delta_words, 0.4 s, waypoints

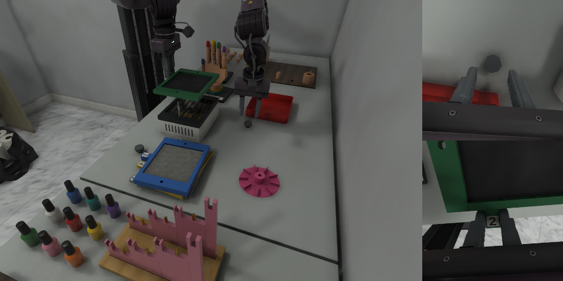R -144 324 798, 0 100 0, -35 0 -94, 19. L 133 436 720, 0 100 0, -96 0 26, 42. Base. Camera 495, 0 61 79, 100 0 0

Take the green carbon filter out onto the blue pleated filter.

R left 17 up 2 near 160 cw 2 close 19 L near 1 B500500500
